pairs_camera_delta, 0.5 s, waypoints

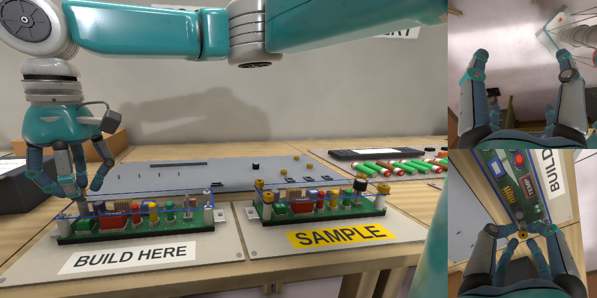R -225 59 291, -1 96 30, -89 13 -44, 25, tips 0 -19 123, 19 0 123, 0 19 123, -19 0 123. L -446 -25 -233, 0 96 29, 70 -21 68, 126, tips 0 73 123, 73 0 123, 0 -73 123, -73 0 123. Base. Head -46 17. Camera 1056, 0 -96 -29

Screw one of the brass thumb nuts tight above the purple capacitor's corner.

R: position x=+0 y=+0 z=+0 rotation rx=+0.3 ry=-65.1 rz=-20.0 grip=+1 thumb thumb_x=+0 thumb_y=+0 thumb_z=-1 index index_x=+0 index_y=+0 index_z=+0 middle middle_x=+0 middle_y=+0 middle_z=+0 ring ring_x=+1 ring_y=+0 ring_z=+0 | L: position x=+0 y=+0 z=+0 | base forward=+0 left=+0 turn_left=+0.0
